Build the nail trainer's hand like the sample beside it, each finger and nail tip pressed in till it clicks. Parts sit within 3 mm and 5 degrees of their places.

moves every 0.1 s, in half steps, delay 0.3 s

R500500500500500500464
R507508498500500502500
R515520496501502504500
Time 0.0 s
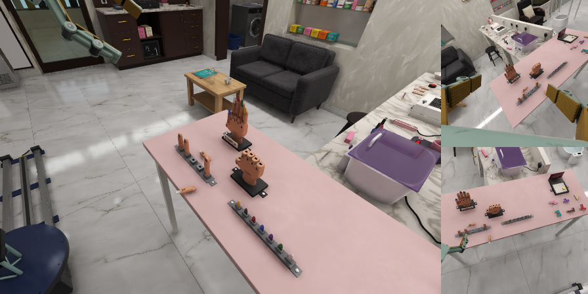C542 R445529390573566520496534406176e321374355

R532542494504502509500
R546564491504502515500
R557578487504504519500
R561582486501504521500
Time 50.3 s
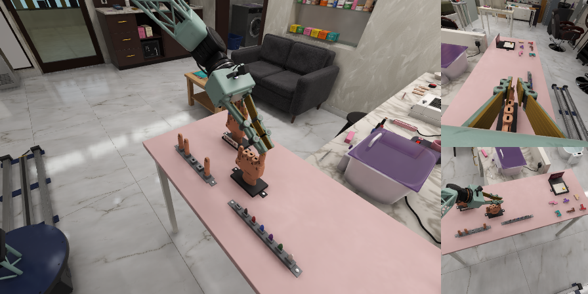C542 R536590360551559438422501437015e403468384

R470498523473454524500
R468502521473452526517
R472504520475450527500
R473504516475450527500
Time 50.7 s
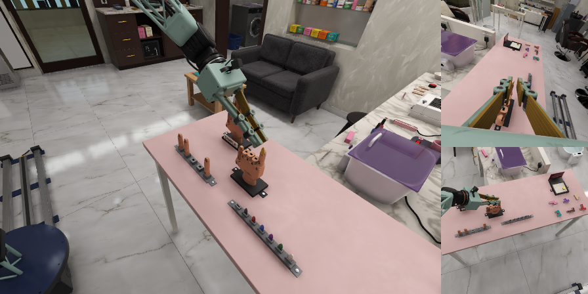C542 R532588364555559441432491427015e399460385

R474506514475450525500
R475508517475450525500
R476506515473448524500
R476504515475448525500
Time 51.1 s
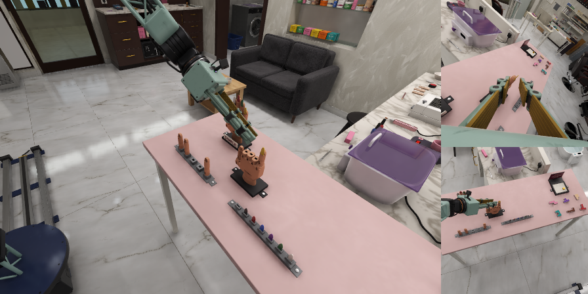C542 R526588368565558452468464413029e395450384

R476506513476448523500
R477506511476448523500
R478508513474446521500
R478506513474446521500
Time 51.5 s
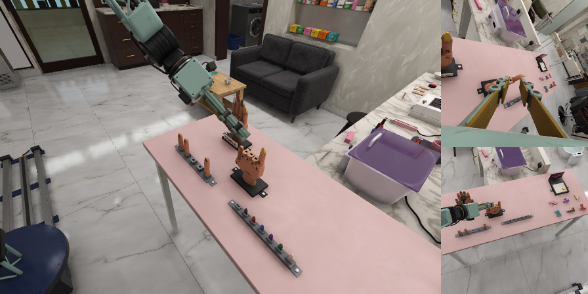C542 R519590373571562468515441421032e392442379

R481506512475446519500
R481506512475446519500
R481506512475446517500
R481506512473444516500
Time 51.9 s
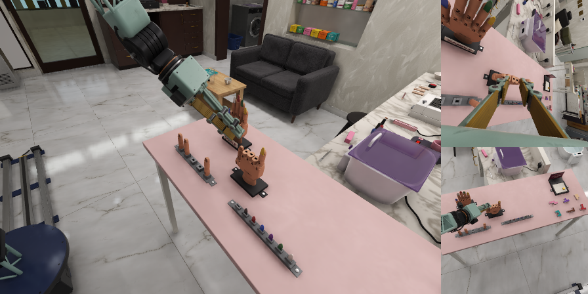C542 R514591376571568483552432448032e390436373

R481506510474444514500
R483506512474444514500
R483506510474446512500
R483504510472446512500
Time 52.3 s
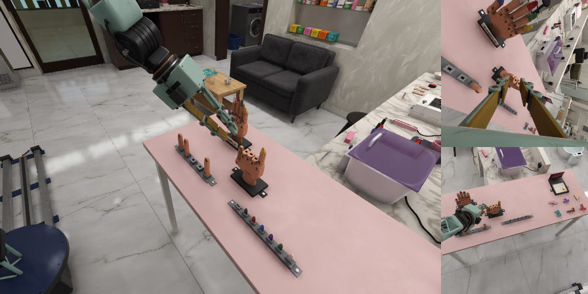C542 R509593378567574496574433490032e389432367

R483506512472444512500
R487504511477454509500
R493502504486472505500
R497500505493484504500
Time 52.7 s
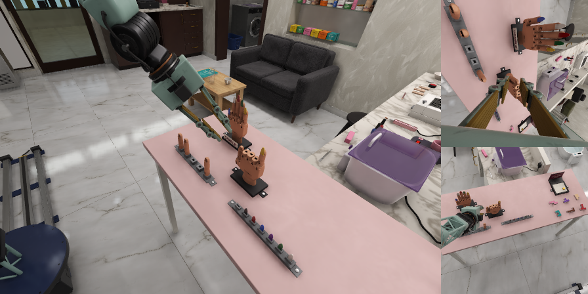C542 R505594380561579505575441530032e388429363

R499500506493488502500
R499500506494490501500
R497500503494490501500
R497502503493490502500
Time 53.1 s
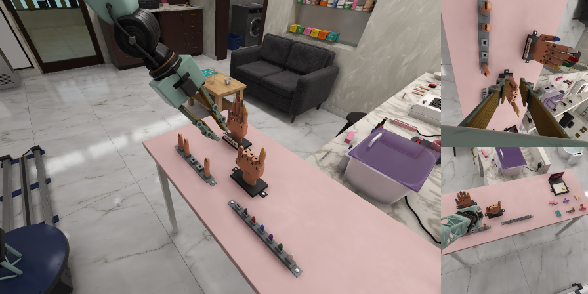C542 R502595382553584509564452560032e388429361

R497502503495490503500
R495502505495490503500
R495502503493488502500
R493502504487476503500
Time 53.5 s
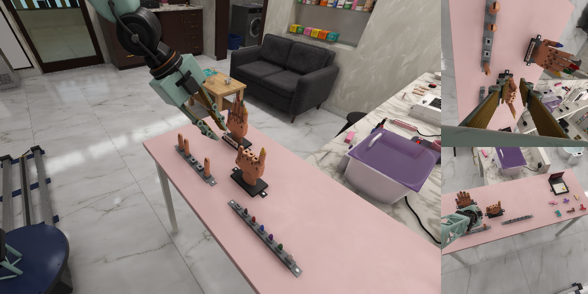C542 R501595383552585510560456567032e388429362

R486504507478460505500
R481506510474452506500
R481506510471448507500
R483508510467446508500
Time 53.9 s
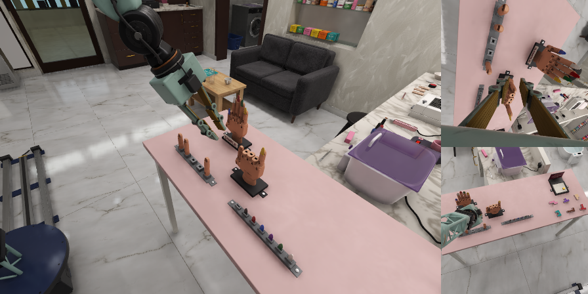C542 R500596383549587510552462577032e388429362

R481508510467448508500
R481508510467448508500
R481508510465448508500
R481508510465448508500
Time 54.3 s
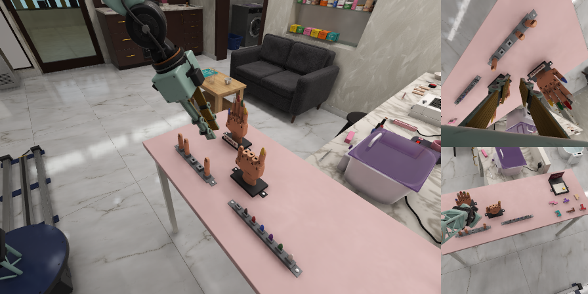C542 R496597386541591508518484597032e388429364

R483506510465450508500
R484506508465450510500
R481508510463450509500
R481508512463450509500
